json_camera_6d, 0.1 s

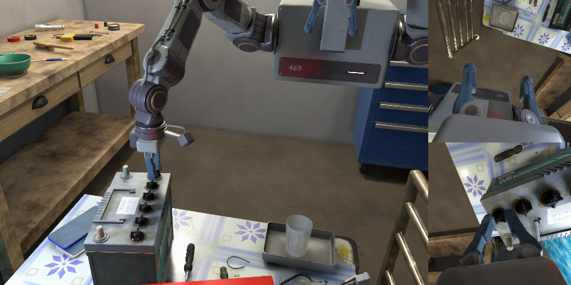R -135 61 876, -1 87 48, -14 48 -87, 16. L 236 -230 780, -1 88 48, -97 -12 20, 72. Base. Camera 699, 1 -88 -48
{"right": {"position": [-0.135, 0.061, 0.876], "rotation": [0.990, 0.073, -0.117, -0.138, 0.479, -0.867], "gripper": 0.016}, "left": {"position": [0.236, -0.230, 0.780], "rotation": [-0.232, 0.468, -0.853, -0.973, -0.119, 0.199], "gripper": 0.072}, "base": [0.000, 0.000, 0.000]}

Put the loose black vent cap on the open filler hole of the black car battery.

{"right": {"position": [-0.134, 0.062, 0.877], "rotation": [0.708, 0.342, -0.618, -0.706, 0.332, -0.626], "gripper": 0.000}, "left": {"position": [0.236, -0.230, 0.781], "rotation": [-0.232, 0.468, -0.853, -0.973, -0.119, 0.199], "gripper": 0.072}, "base": [0.000, 0.000, 0.000]}
